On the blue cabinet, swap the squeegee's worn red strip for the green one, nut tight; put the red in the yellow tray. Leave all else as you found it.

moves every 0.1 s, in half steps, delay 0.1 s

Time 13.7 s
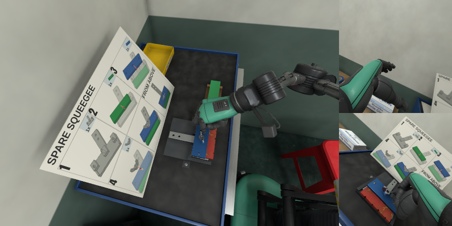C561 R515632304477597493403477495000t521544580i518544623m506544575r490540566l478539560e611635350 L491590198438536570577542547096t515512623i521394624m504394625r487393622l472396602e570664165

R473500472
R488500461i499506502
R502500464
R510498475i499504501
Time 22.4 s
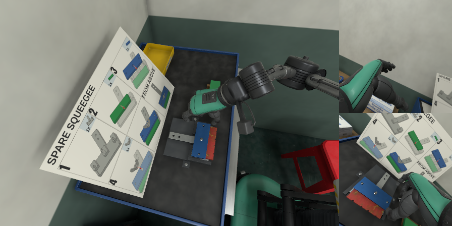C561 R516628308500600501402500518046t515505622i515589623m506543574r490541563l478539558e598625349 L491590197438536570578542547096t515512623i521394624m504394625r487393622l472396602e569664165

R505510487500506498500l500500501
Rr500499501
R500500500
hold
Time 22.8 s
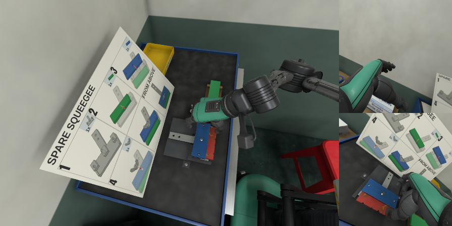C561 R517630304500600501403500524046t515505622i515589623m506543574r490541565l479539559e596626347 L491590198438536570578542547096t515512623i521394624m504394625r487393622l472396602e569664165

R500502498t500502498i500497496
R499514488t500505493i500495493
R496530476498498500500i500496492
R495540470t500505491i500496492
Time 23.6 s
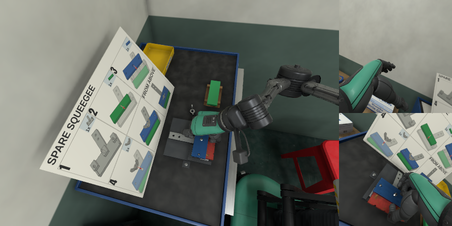C561 R516641299500600500403500523030t516516608i516578608m506543574r490540566l478539560e597631346 L491590197438536570578542547096t515512623i521394624m504394625r487393622l472396602e569664165

Rt500504499i500496500
R500500500t500505500i500495500
Ri500501500
R500500500500498500500t500502499i500497499
Rt501506498i501493497m500500497r500500497l501500498
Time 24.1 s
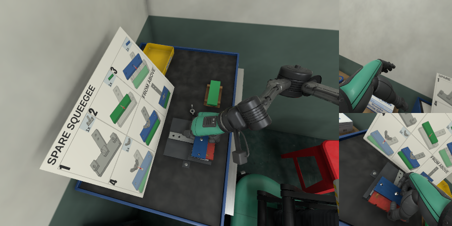C561 R516642299500600500403500523025t516519607i516575608m506543574r490540566l478539560e597631346 L491590197438536570578542547096t515512623i521394624m504394625r487393622l472396602e569664165

Rt501508498i502489497
Rm500500497r500500497l501501497
Rt500509498m500500497r500500497
Rm500500497l501500498
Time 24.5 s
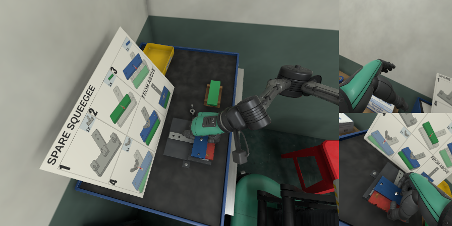C561 R516642299500600500403500522024t517520606i517574607m506543570r490540563l479539557e598631346 L491590198438536570578542547096t515512623i521394624m504394625r487393622l472396602e569664165

R500498498m500500497r500500497l500500498
R500488498m500500497l500500498
R500476498m500500497r500501497l500500498
R500460498
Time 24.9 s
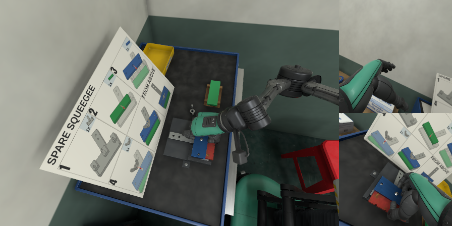C561 R516641299501600500403501522024t516520606i517574607m506544567r490540560l479540554e597631346 L491590198438536570578542547096t515512623i521394624m504394625r487393622l472396602e569664165

R499450490t501509498m500501497r500501498l500501498
R496456462
R495472432
R493488410m500501499r500501499l500501499e441490455
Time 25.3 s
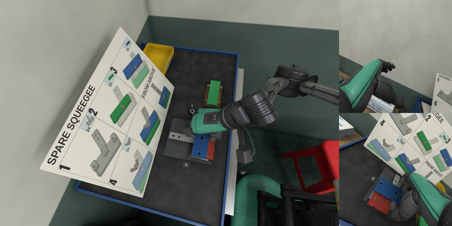C561 R516632294500600500402501522024t516520607i517574607m506545563r490541557l478541552e588628341 L491590198438536570577542547096t515512623i521394624m504394625r487393622l472396602e569664165

R492496400e442474457
R492500398e444462459
R493502404500502502500r500501499e450464457
R496516420e464486457
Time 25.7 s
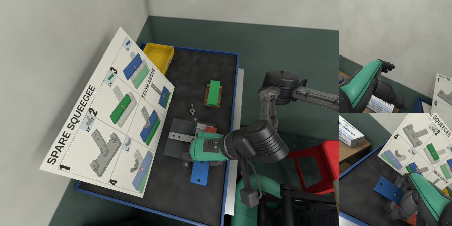C561 R514631276501600500402501522025t517520607i517574607m506545562r490542556l478541551e579623334 L491590197438536570577542547096t515512623i521394624m504394625r487393622l472396602e569664165

R498534438e479508466
R498550464
R501556486
R500550500
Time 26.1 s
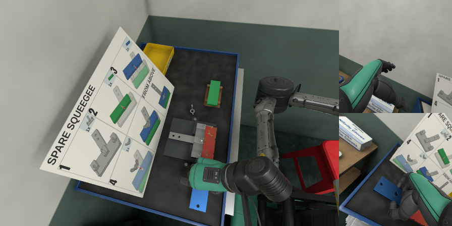C561 R513639262500600501403500523025t517520607i517574607m506545562r490542556l478541551e574624327 L491591197438536570578542547096t515512623i521394624m504394625r487393622l472396602e569664165

R500542502
R502532500
R502522500
R500510500
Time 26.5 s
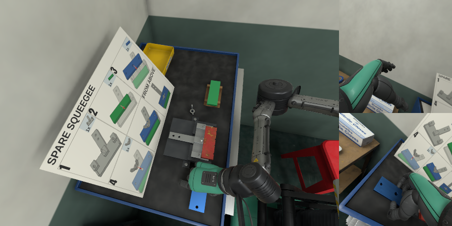C561 R513648262500600500403500523025t517520607i517574607m506545562r490542556l478541551e576628328 L491590198438536570578542547096t515512623i521394624m504394625r487393622l472396602e569664165

R500502500
hold
hold
Rt500505499i500495499
R500494500t501500500i500499500
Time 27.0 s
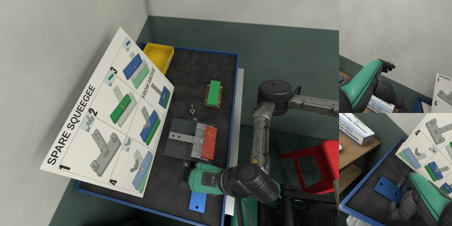C561 R513649262500600500403500523025t517520607i517574607m506545562r490542556l478541551e577628328 L491590198438536570578542547096t515512623i521394624m504394625r487393622l472396602e569664165

R500482500t499499500i500501500
R500468500t498498500i500502499
R500450500t498498500i500502499
R502440504t500493507i499507506m500499505r500498503l500499503
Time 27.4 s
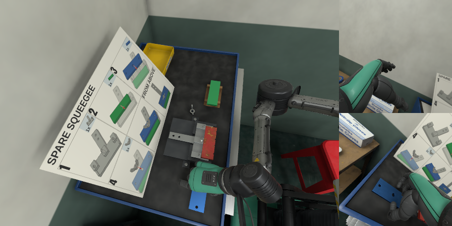C561 R512644262500600500403500523027t515518607i517575607m506545562r490542556l478541551e576627328 L491590198438536570578542547096t515512623i521394624m504394625r487393622l472396602e569664165

R504430516t500492509i499506509m500499506r500498506e491458509
R509432533i499506508m500500506r500499505l501498504e503444530
R516452563i499504505m500500506r500500503l501499504e527458554
R523480586t500498502m500499505r500500502l501499504e551486567
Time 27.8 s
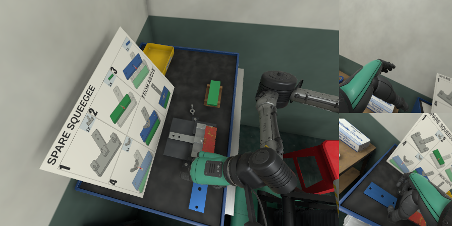C561 R514631267499600500403499523039t515510616i515584617m506545569r490541561l478540555e574619330 L491590197438536570578542547096t515512623i521394624m504394625r487393622l472396602e569664165

R526496598i500501501m500499504r500500502l500500504
R526500598r500500502l500500502
R525502592r500500502l500500501
R523500586r500500502
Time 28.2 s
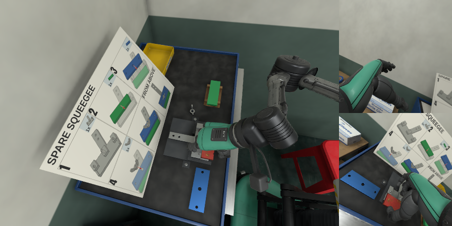C561 R519630287499600500403499523041t515508617i515585618m506543574r490541564l478539559e587617344 L491590198438536570578542547096t515512623i521394624m504394625r487393622l472396602e570664165

R519500574r500500502
R516502563500500498500
R512510541
R506516522
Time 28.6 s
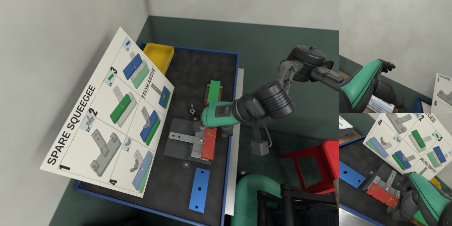C561 R523630301500600500403500523041t515508617i515585618m506544574r490540566l478539559e601617353 L491590198438536570578542547096t515512623i521394624m504394625r487393622l472396602e569664165

R503514508
hold
hold
hold
R499516494t500505492i500495492
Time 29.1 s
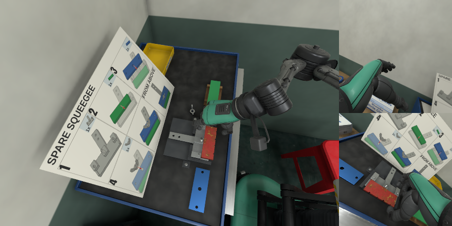C561 R524633303500600500403500523041t515508617i515585618m506544574r490540566l478539559e604617354 L491590198438536570578542547096t515512623i521394624m504394625r487393622l472396602e569664165

R499532490
R499544490500498500500t500504493i500496493
R499542494t501504496i501496496
R500534498t501504497i501495497
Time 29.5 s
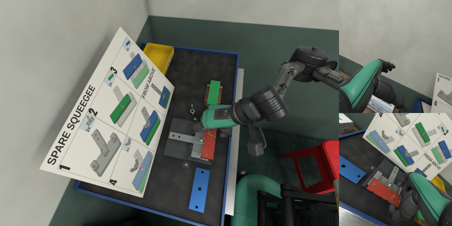C561 R524638302500600500403500522033t515514609i515580610m506544574r490540566l478539559e605620354 L491590198438536570578542547096t515512623i521394624m504394625r487393622l472396602e569664165

R500526498t501505498e506500503
Rt501505499i501495500e504498504
R500504500t501505500i501495500
Ri500495500
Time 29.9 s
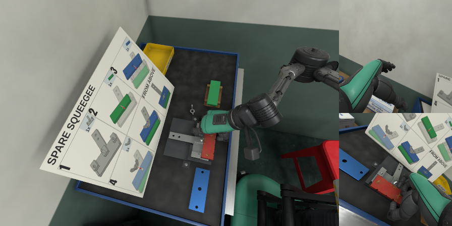C561 R523644301500600500402500522023t517520606i517573608m506544574r490540566l479539559e606621354 L491590198438536570578542547096t515512623i521394624m504394625r487393622l472396602e569664165

Rt500502500i500495500
Rt499499499i500498499
Rt500503499i501495498m500500498r500500498l500500498
Rt500509497i501492496m500500497r500500497l501500497
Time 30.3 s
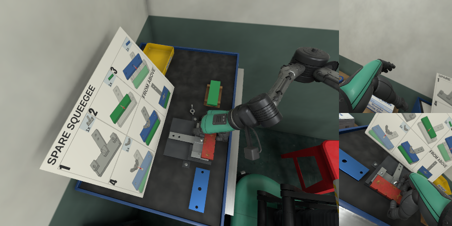C561 R523644301500600500402500522021t517521607i517570608m506544574r490540566l479539559e606621354 L491590198438536570577542547096t515512623i521394624m504394625r487393622l472396602e569664165

Rt501510498i502491497m500500497
Rt501511497i502489497m500500497r500500497l501501497
Rm500500497r500500497
Rt501511497m500500497l500500498
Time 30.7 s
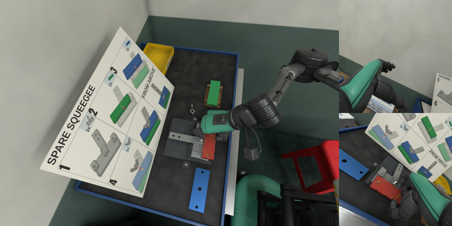C561 R523644301500600500402500522019t517522607i517570608m506544570r490540562l479540555e606621354 L491590198438536570578542547096t515512623i521394624m504394625r487393622l472396602e569664165

Rm500500497r500500497l500500498
R500498500
R500488500i502488495m500500497r500501497l500501498
R500474500
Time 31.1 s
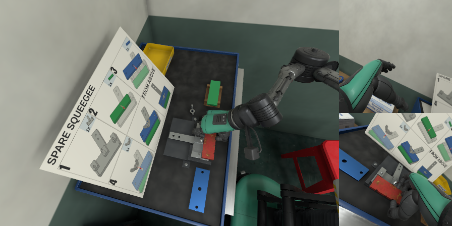C561 R523644301500600500402500522019t517522607i517570608m506544566r491540559l479540553e606620354 L491590198438536570578542547096t515512623i521394624m504394625r487393622l472396602e569664165

R500454500
R500440504502500500500m500501498r499501499l500501499
R497434526502502504500
R495440555505506508500
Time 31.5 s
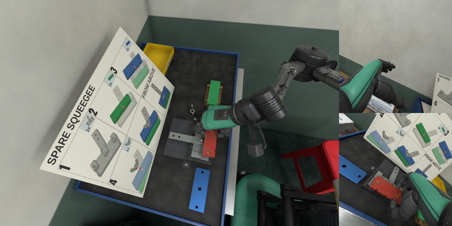C561 R523634302500600501402500522020t517522607i518569608m506544563r490542557l478541552e604617354 L491590198438536570578542547096t515512623i521394624m504394625r487393622l472396602e569664165

R492460585505510512500r500501499
R492480603505512514500
R491494611507512513500
R491496611508514515500
